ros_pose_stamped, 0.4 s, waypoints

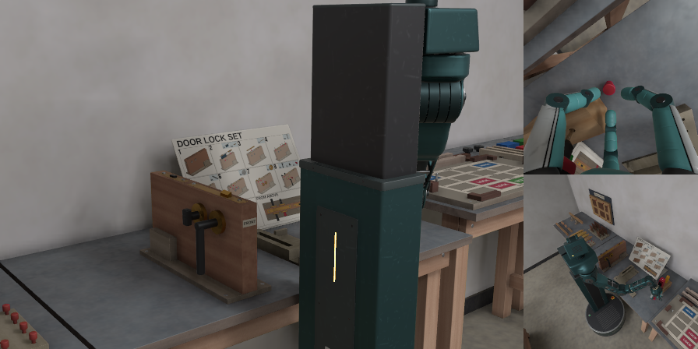R 405 401 75, 0 0 -100, -84 -54 0, 37, tips 0 -27 152, 23 13 152, -23 13 152. Base. Camera -981 -899 592, 56 80 -23, 82 -58 0
pose: {position: {x: 0.4052, y: 0.4014, z: 0.0753}, orientation: {x: -0.878, y: 0.479, z: 0.000, w: 0.000}}
gripper: {position: 0.0372}
thumb: {thumb_x: 0.0000, thumb_y: -0.0270, thumb_z: 0.1522}
index: {index_x: 0.0232, index_y: 0.0134, index_z: 0.1521}
middle: {middle_x: -0.0233, middle_y: 0.0135, middle_z: 0.1522}
base: {forward: 0.0000, left: 0.0000, turn_left: 0.000}

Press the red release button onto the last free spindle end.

pose: {position: {x: 0.4032, y: 0.4034, z: 0.0375}, orientation: {x: -0.880, y: 0.475, z: 0.000, w: 0.000}}
gripper: {position: 0.0344}
thumb: {thumb_x: 0.0000, thumb_y: -0.0250, thumb_z: 0.1522}
index: {index_x: 0.0212, index_y: 0.0124, index_z: 0.1521}
middle: {middle_x: -0.0213, middle_y: 0.0125, middle_z: 0.1522}
